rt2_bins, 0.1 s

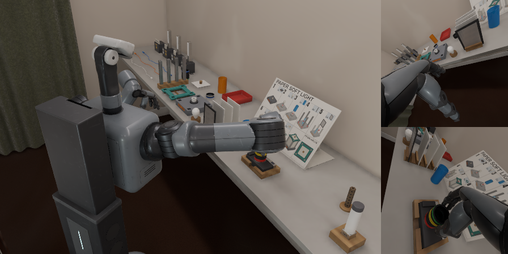R 558 -350 102, 1 -1 -100, 94 34 0, 54, tips 16 11 123, 27 82 124, 6 82 124, -13 42 58. L 457 207 170, 0 0 -100, -100 0 0, 96, tips 17 13 122, 29 -106 123, 6 -107 125, -18 -107 121. Base. Camera -591 -727 902, 72 47 -51, 55 -84 0

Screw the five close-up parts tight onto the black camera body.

0 128 129 128 128 128 150 108 128 128 128 128 128 128 128 128 128 128 128 130 128 128 128 128 128 128 0 128 128 128 128 128 128 128 128 128 128 128 128 128 128 128
